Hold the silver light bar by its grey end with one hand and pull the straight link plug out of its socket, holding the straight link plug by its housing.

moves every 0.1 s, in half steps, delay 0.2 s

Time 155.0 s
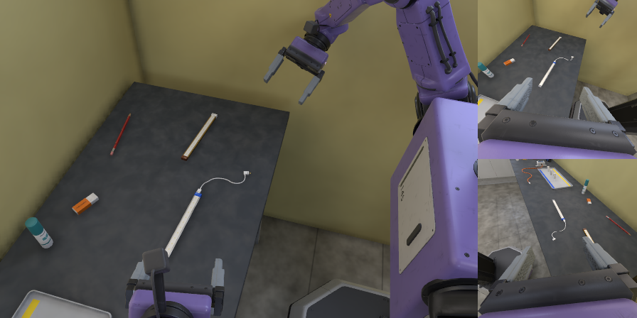C549 R530647438445555438418477553094e570561410 L481631315500556583600507495094e544611215

hold
R490504492500498498500 L496508507498502500500
R474512478501498496494 L488520519498504499494
R449524459502494493500 L476540537494508499500
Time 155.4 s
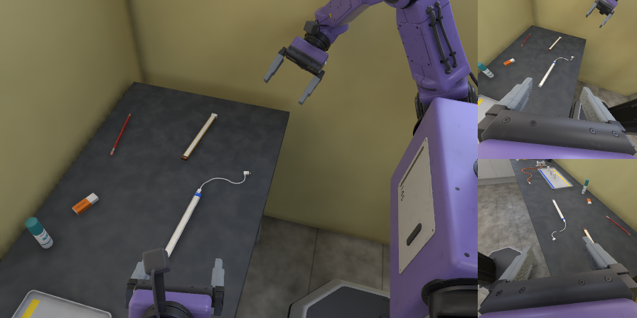C549 R529647437445556437418478552088e569561409 L481632316501557582600507494088e543611215

R426538442503492489496e461522458 L465560552492510500496
R411546429503492487500e451530452 L459576559489512498500
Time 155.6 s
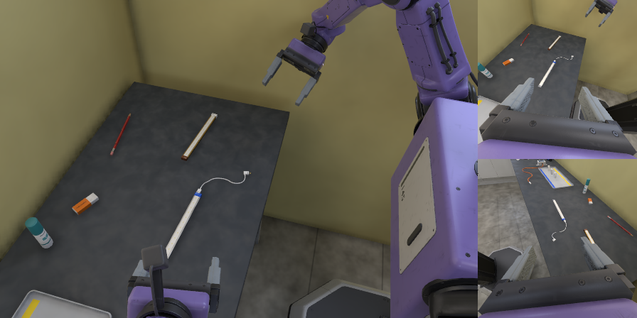C549 R524650433448557437416479551084e568562407 L479636319503558581599506492084e540608217

R405552422503490485496e454532454 L458582564489514498496
R406554420503490487500e465526476 L460586563489514498500
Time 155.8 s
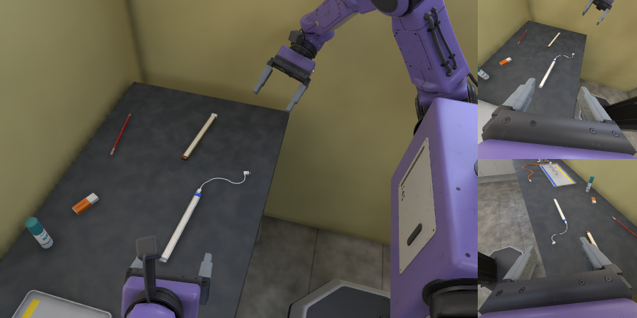C549 R519653429451559436415482549084e564564404 L476641323506560580599506489084e534603222

R407558422503490487496e477520499 L461588561490514500496
R410558425503490487500e474524504 L465590558490514500500
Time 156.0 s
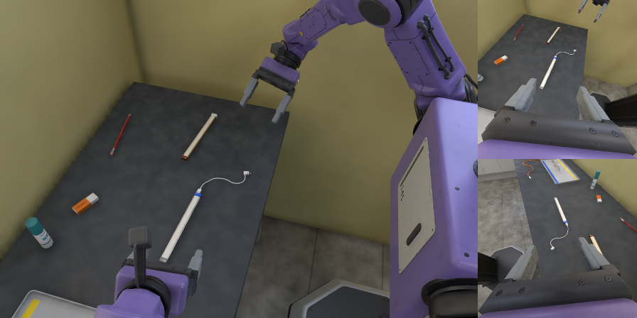C549 R510658422456562435412485546080e560567401 L472648328510563577599505484080e527601229

R410562427505492486496e467534508 L466594556490514500496
R410566427505492486500e458544504 L465596552489514498500
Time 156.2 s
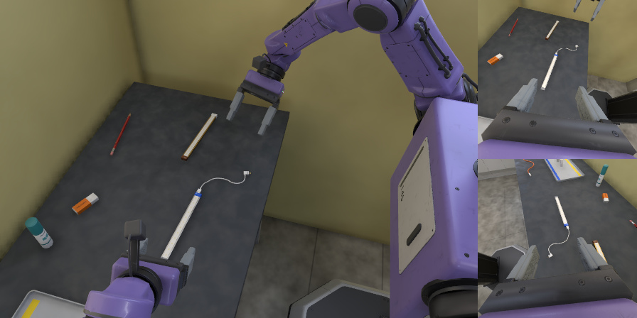C549 R500664414462565434410490542072e558569401 L469658335514566574597504478072e521601236

R410570427505492486497e455552509 L467598549489514498497
R418568436503492487500e453558509 L471594542490512500500
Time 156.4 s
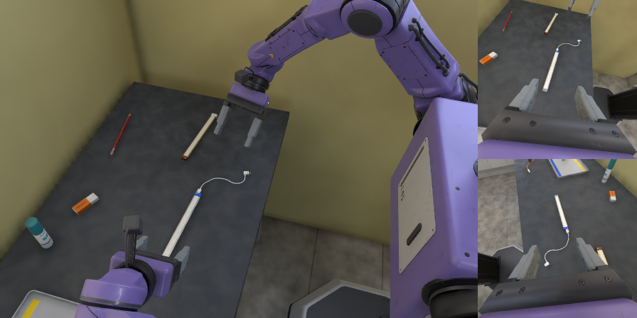C549 R492670407467567434408493539069e555573402 L466666339518568571596502474069e515603243

R431564445503492489500 L478584536492510500500
R446554458502494491500 L484568527494508501500
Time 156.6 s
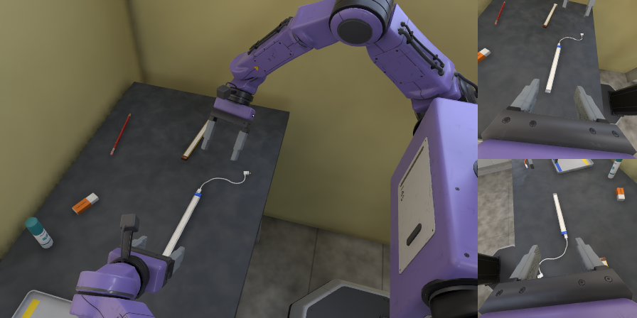C549 R485676402472569434407497537069e550578403 L463674343521570568595501470069e511606251

R461542468502496493500 L488552517496506501500
R476528479 L492534510496504501500
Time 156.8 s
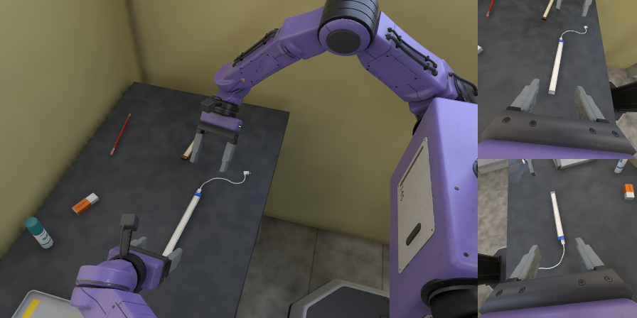C549 R482680399474570433406499535069e547583403 L462679345523571567595500468069e508609256

R487514491
hold
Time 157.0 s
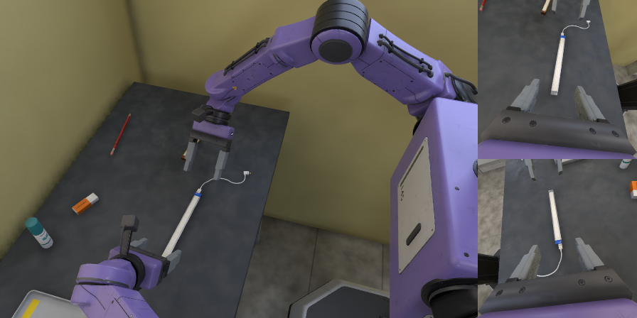C549 R479683396476571434406500534069e545586402 L461683346524572566594500466069e507611259

L500500500
hold
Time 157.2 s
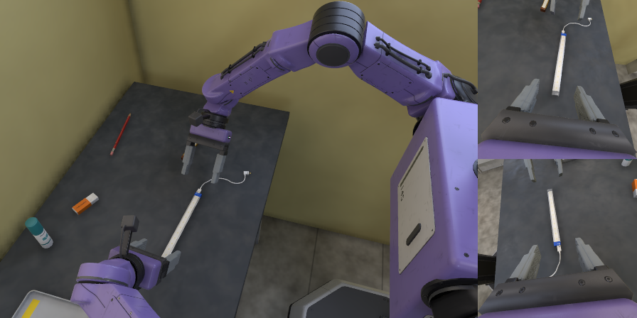C549 R478683396476571434406500534069e544587402 L461683346524572565594500466069e506611259

R500500500500500500479 L500500500500500500482
R499510496 L502510501
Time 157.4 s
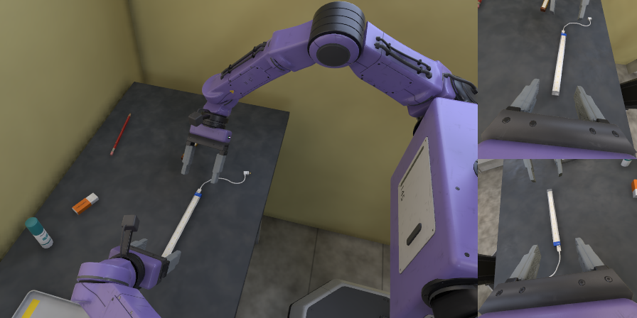C549 R478683396476571434406500534069e544586402 L461683346524572565594500466069e506611259

R497524488500498500482e495512512 L504526507500500500471
R496536483e491518515 L507538511
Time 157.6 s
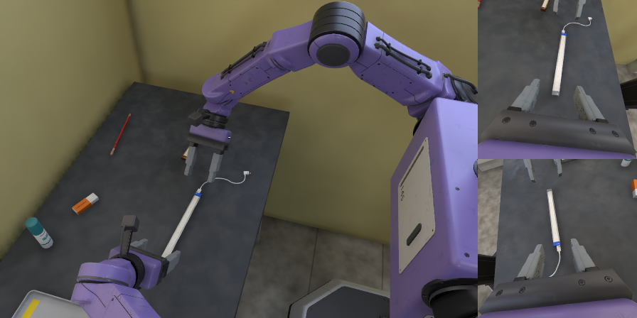C549 R478684396476571434406500534048e544587402 L461684346524572565594500466051e506612259

R494540483500500500492 L505540511500498500493
R497536488 L504534509
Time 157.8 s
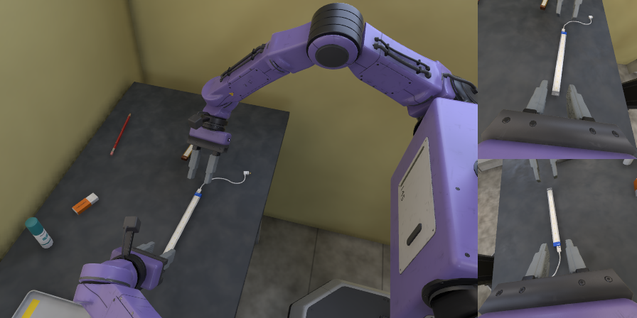C549 R478687394476571434406500534034e544588404 L462687347524572565594500466039e506613260

R498528492 L504526507
R499518494 L503516503
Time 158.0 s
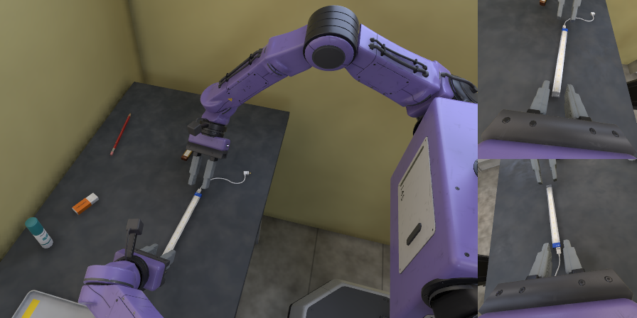C549 R477691393477571434406500534026e543590404 L462691348523572565594500466032e505615261

hold
hold
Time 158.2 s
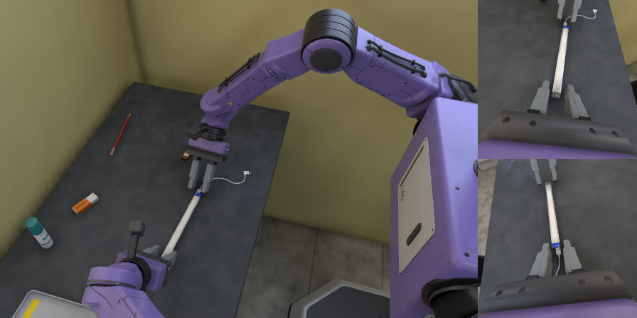C549 R477692393476571434406500534026e542592404 L462692349523572565594500467032e505616261

R500500500500500500474 L500500500500500500468
hold
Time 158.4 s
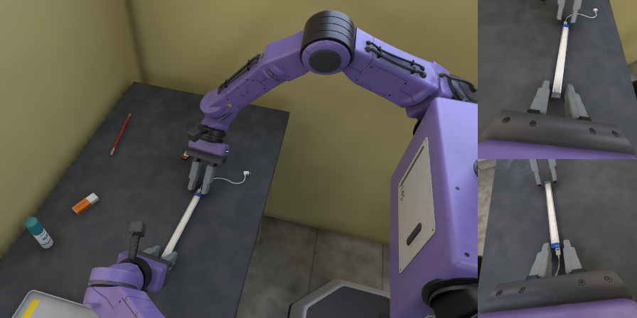C549 R477692392476571434406500534026e542592404 L462692349523572565594500467032e505616261

hold
hold
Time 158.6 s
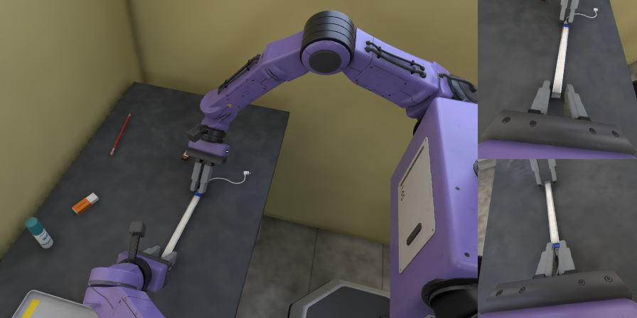C549 R477692392476571434406500534008e542592404 L462692349523572565594500467016e505616261

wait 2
R503500503
R504500507
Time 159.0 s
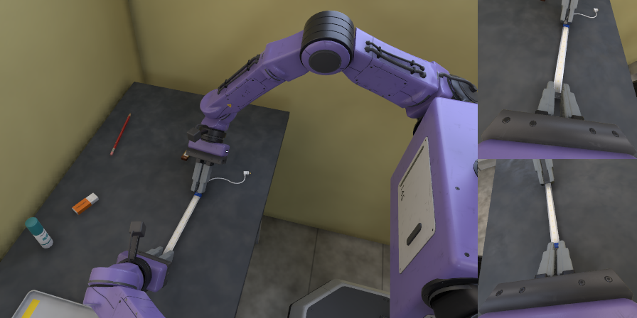C549 R477692392476571434406500534008e542592404 L462692349523572565594500467016e505616261

R506500515
R507500521
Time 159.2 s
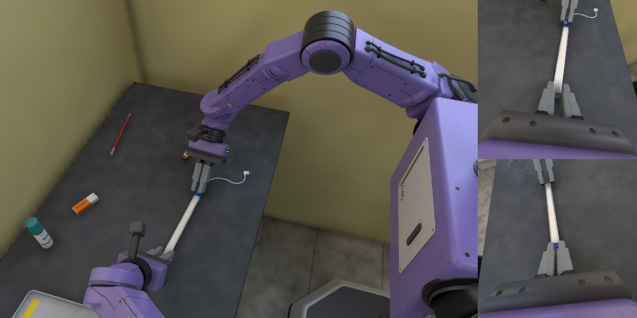C549 R477692393476571433406500534008e542592405 L462692349523572565594500467016e505616261

R509500529
R512500532
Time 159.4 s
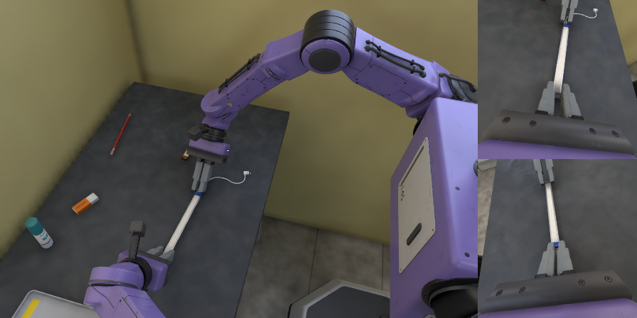C549 R478693394476571433406500534008e542592406 L462692349523572565594500467016e505616261

R512500532
R511500530
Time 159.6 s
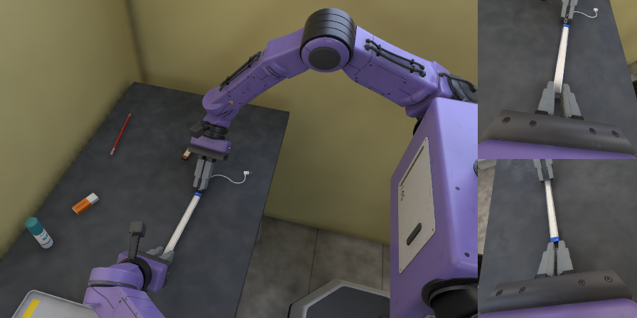C549 R479692397476571434406500534008e542592407 L462692349523572565594500467016e505616261

R510500524
R506502517
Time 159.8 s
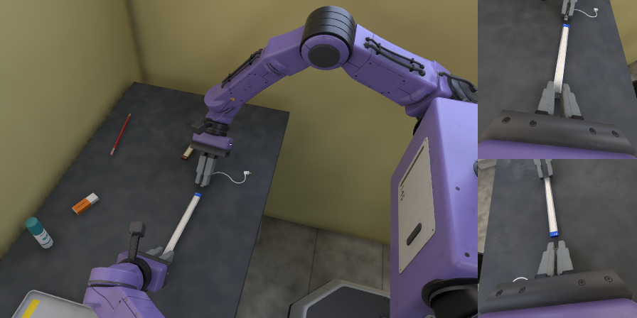C549 R480693400476571434406500534008e543591409 L462692349523572565594500467016e505616261

hold
R501500504
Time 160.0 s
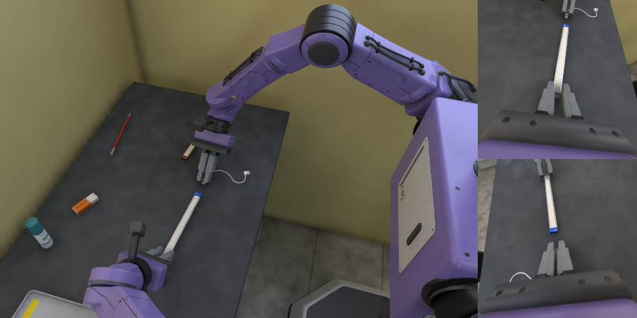C549 R481693402476571434406500534008e543591410 L462692349523572565594500467016e505616261

Re498502492
hold
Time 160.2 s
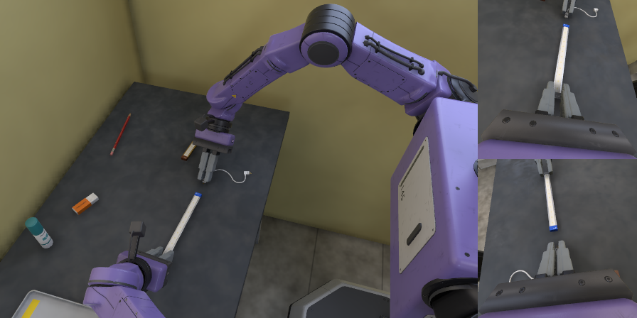C549 R481693402476571434406500534008e543592410 L462692349523572565594500467016e505616261

hold
hold
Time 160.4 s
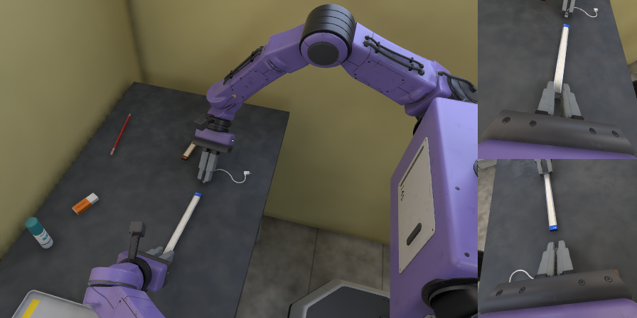C549 R481693402476571434406500534008e543592409 L462692349523572565594500467016e505616261

R500500500500500500526 L500500500500500500524
hold
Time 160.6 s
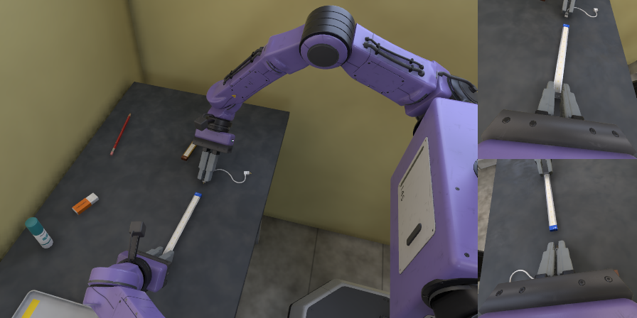C549 R481693402476571434406500534008e543592409 L462692349523572565594500467016e505616261

hold
hold
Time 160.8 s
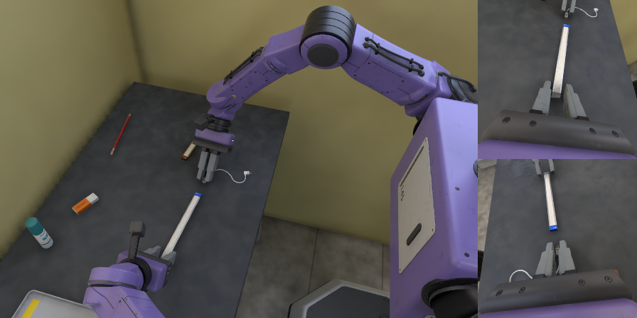C549 R481693402476571434406500534034e542592409 L462692349523572565594500467040e505616261

R500498500500500500506 L502498500500500500505
R503482505 L501482494
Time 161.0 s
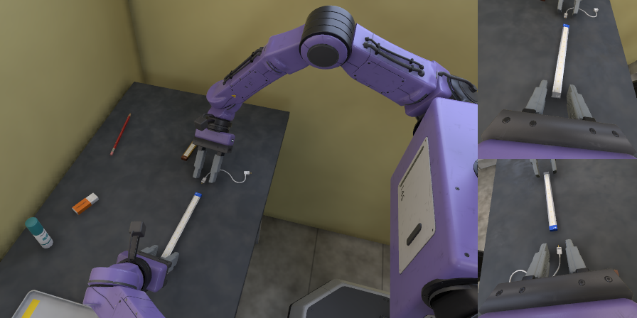C549 R481693402476571434406500534040e542592409 L462692349523572565594500467045e505616261

R509462512500500500512 L500462484500500500509
R520436522 L505434470
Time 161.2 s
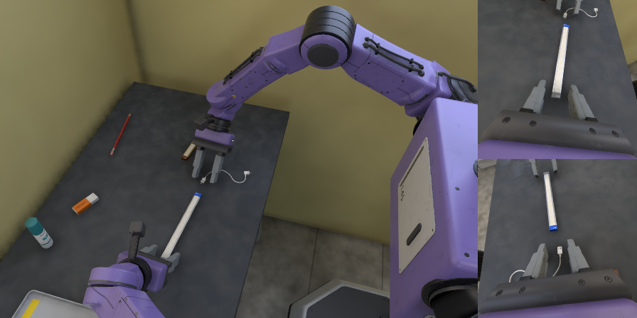C549 R481691403476571434406500534052e543591409 L462691348523572565594500467054e505616261

R532416529500498500511 L512414458500500500510
R545408532e545430497 L524406447
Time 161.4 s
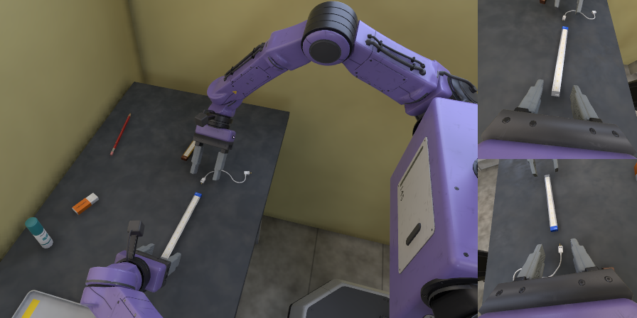C549 R483686405476571434406500534063e545588409 L463685345523572565594500467064e506613258

R555410532500500500507 L533410442500502500506
R556424526500500500500 L536426446
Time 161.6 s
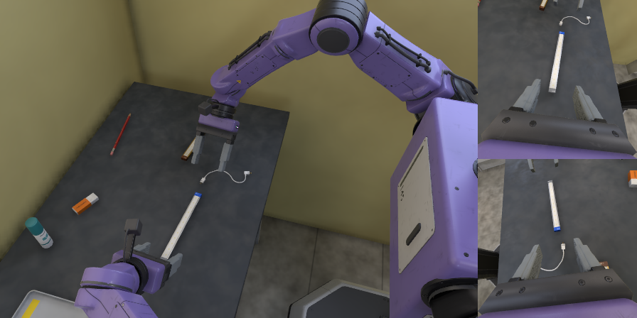C549 R485679407476571434406500534063e548582410 L464679342523572565594500467064e509609253

R548442519 L534442455
R532466513 L524466472
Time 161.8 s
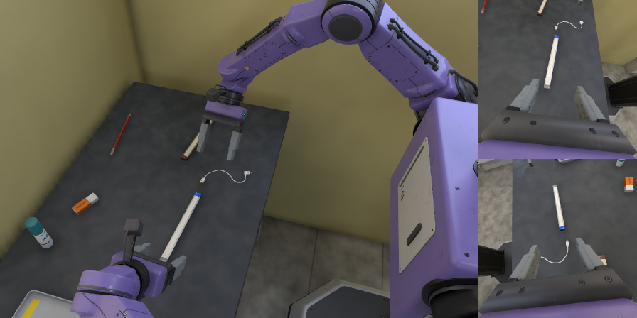C549 R491671410476571434406500534070e553576409 L468670336523572565594501466070e513605247

L511484487500500498500
R505496503
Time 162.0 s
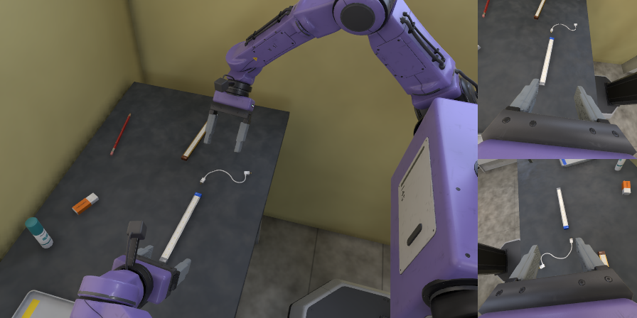C549 R494668410476571434406500534070e556572409 L469667334523572565594501466070e515603243

R500500500
hold
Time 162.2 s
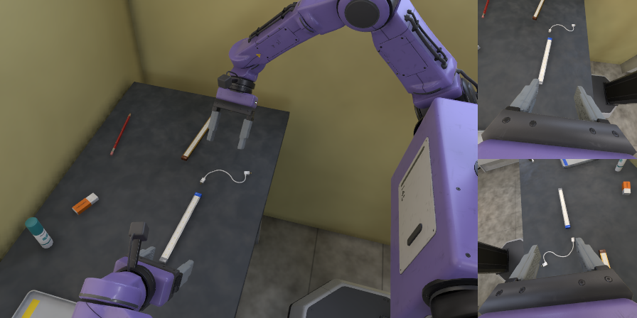C549 R494668411476571434406500534070e556572409 L470667333523572565594500467070e516603242

L502500500
hold
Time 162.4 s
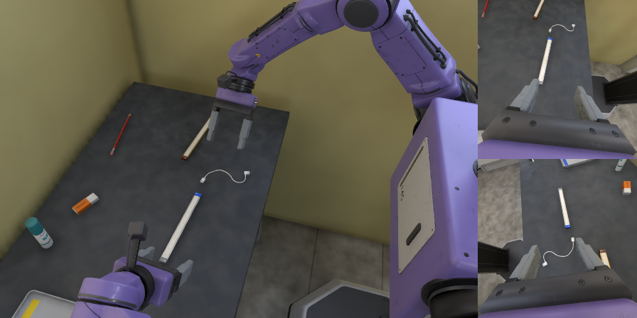C549 R494668411476571434406500534070e556572409 L470667333523572565594500467070e516603242

hold
hold
